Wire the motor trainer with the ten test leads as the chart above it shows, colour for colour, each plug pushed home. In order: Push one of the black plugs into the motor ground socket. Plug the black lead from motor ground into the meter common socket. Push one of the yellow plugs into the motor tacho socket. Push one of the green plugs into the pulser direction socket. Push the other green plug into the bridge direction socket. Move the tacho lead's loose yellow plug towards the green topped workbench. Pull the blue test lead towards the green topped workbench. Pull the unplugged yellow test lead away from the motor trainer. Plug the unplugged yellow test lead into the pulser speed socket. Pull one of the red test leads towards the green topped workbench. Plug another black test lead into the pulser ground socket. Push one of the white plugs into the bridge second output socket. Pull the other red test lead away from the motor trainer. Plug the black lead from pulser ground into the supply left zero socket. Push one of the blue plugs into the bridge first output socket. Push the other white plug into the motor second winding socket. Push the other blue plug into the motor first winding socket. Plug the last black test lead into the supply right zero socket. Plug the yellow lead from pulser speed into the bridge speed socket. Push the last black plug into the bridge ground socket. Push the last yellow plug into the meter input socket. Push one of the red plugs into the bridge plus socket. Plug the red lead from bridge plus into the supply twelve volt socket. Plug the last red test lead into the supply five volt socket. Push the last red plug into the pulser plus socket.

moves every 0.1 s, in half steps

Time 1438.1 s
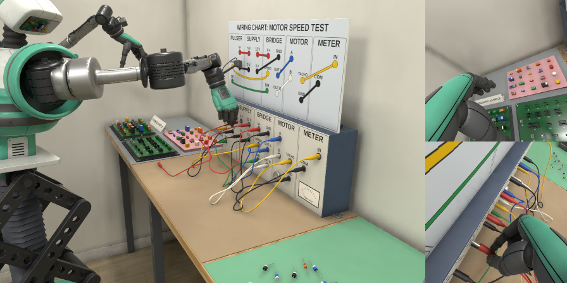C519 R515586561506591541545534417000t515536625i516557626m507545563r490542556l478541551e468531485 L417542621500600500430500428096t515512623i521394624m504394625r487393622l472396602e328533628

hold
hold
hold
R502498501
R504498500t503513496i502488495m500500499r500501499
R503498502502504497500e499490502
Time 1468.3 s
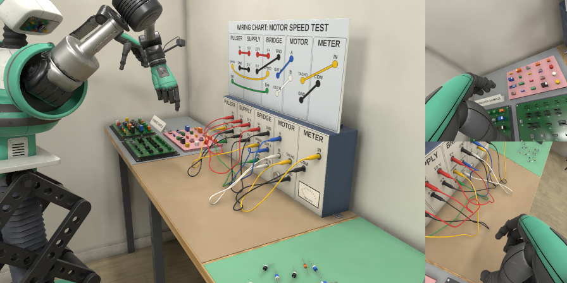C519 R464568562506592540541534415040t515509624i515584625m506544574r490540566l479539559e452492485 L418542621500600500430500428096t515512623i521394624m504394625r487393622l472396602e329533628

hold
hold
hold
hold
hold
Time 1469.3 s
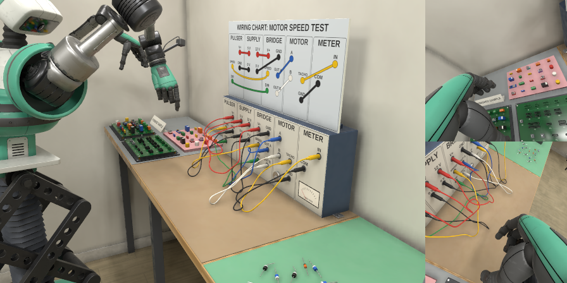C519 R464568562506592540541534415040t515509624i515584625m506544574r490540566l479539559e452492485 L417542621500600500430500428096t515512623i521394624m504394625r487393622l472396602e329533628

done
